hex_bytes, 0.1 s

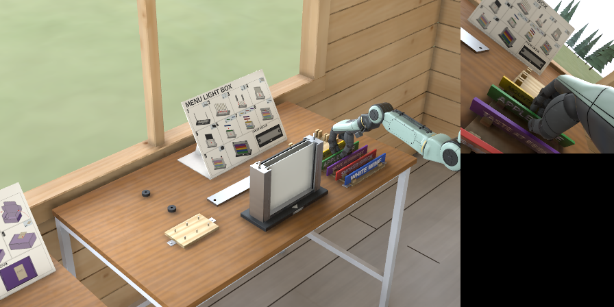R 408 1300 2151, -8 99 8, -68 -12 72, 13, tips 20 39 149, 31 72 150, 8 70 150, -13 48 80. Base. Camera 1344, 0 52 85, 100 1 0

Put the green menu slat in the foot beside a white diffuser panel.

7FF80180C800800800F5280180D8008007EE801800800800800800800800800800
